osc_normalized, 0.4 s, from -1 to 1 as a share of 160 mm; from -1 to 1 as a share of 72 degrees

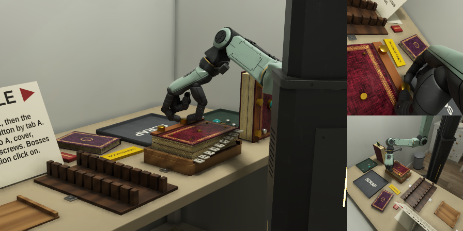R 418 283 91, 0 0 -100, 11 99 0, 6, tips 22 38 128, 25 73 131, 8 53 77, -13 50 69. Base. Camera -1185 340 535, 97 -2 -26, -1 -100 1

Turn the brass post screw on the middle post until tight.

[-0.001, -0.008, 0.000, 0.002, 0.002, -0.388, 1.00, 0.000, 0.000, 0.000, 0.000, 0.000, 0.000, 0.000, 0.006, -0.004, 0.000, 0.000, 0.000, 0.000, 0.000, 0.000]
